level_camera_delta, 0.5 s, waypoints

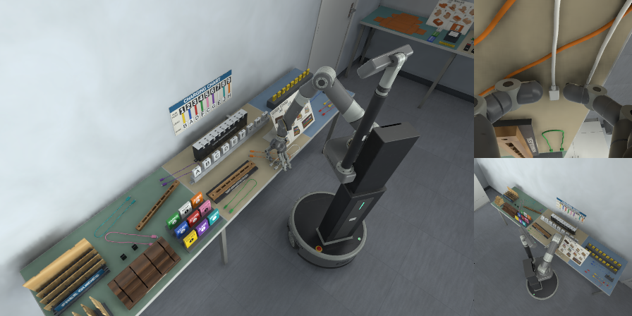R 243 1432 1174, -20 92 -33, 71 -10 -69, 22, tips 0 -24 158, 30 122 160, 0 22 160, -30 123 158. Base. Camera 1442, 0 76 65, 100 0 0

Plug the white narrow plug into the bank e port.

R498504498500500500501t500500500i500504496m500500500r500501499 B500500500
